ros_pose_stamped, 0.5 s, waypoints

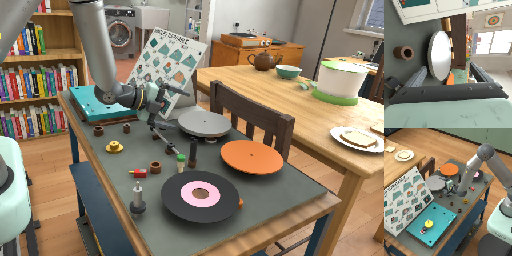R 583 101 898, 93 -20 -32, 32 -7 95, 108. Base. Camera 155 -609 1249, 51 74 -44, 85 -53 8
pose: {position: {x: 0.5832, y: 0.1010, z: 0.8978}, orientation: {x: 0.632, y: 0.512, z: 0.365, w: 0.452}}
gripper: {position: 0.1082}
base: {forward: 0.0000, left: 0.0000, turn_left: 0.000}

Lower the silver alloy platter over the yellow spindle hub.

pose: {position: {x: 0.6296, y: 0.0898, z: 0.8808}, orientation: {x: 0.633, y: 0.510, z: 0.366, w: 0.452}}
base: {forward: 0.0000, left: -0.0001, turn_left: 0.000}
